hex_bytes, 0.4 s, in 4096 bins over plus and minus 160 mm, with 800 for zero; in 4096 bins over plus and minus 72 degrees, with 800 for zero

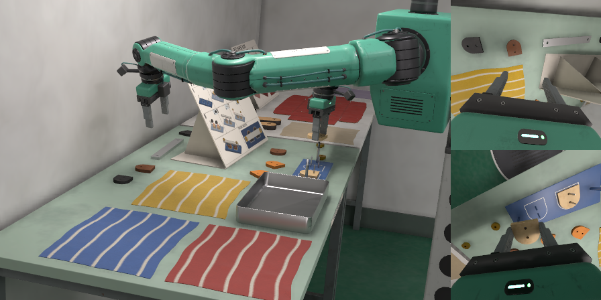R 329 501 2081, -1 100 0, -49 0 -87, 55. L -172 441 1938, 12 95 29, 43 -31 85, 77. Base. Camera 614, 2 26 96, 100 -6 0

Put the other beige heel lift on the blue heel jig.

8A29728A58058016CDA338007FC7FF8008008004D5800800800
